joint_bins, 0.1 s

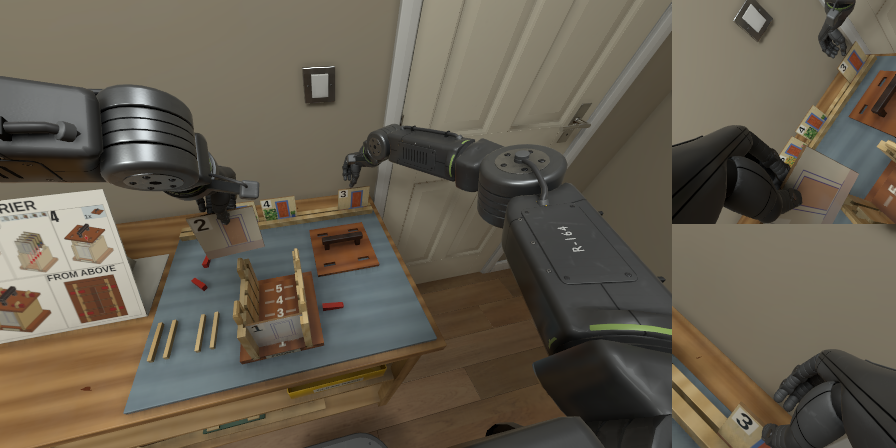R joints 94 27 -111 52 102 -36 18, 736 -186 140, 4 16 -99, 99 15 7, 22, tips 13 22 104, 18 56 105, 3 56 105, -11 57 102, -23 59 92. L joints 138 35 -118 124 82 -69 76, 465 97 293, 5 16 -99, -99 16 -2, 0, tips 13 -31 104, 17 -45 105, 3 -41 105, -11 -38 102, -23 -40 92. Torso joints 709. Base. Head -12 44. Camera 135 -17 563, 70 -15 -70, -21 -98 0

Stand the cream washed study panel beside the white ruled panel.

128 128 128 128 128 128 128 68 128 128 128 128 128 128 128 128 128 128 128 128 128 128 128 134 120 130 135 133 129 141 0 128 128 128 128 128 128 128 128 128 128 128 128 128 128 128 128 128 128 128 128 128
